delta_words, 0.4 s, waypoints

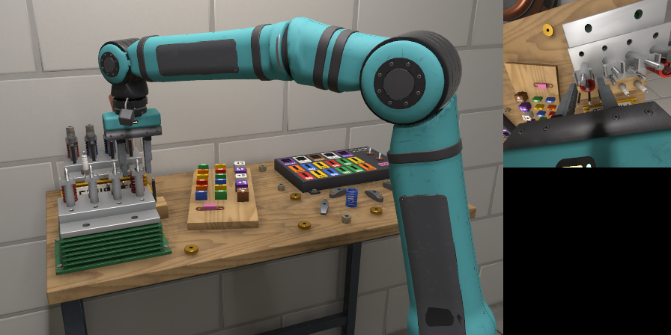R -244 375 999, 0 100 0, -93 0 -35, 38. Base. Camera 531, 0 35 94, 100 0 0

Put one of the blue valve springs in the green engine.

R right 41 up 51 away 13 open 14 B500500500
